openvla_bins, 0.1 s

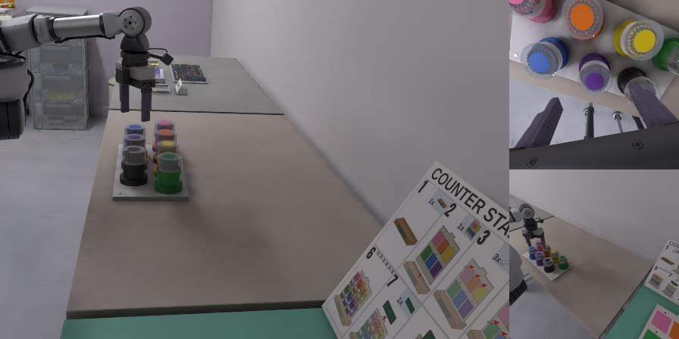R -303 -146 1372, -8 93 36, 69 31 -65, 85. Base. Camera 544, 8 -93 -36

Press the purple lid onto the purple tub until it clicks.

130 113 122 128 128 128 255 128 128 128
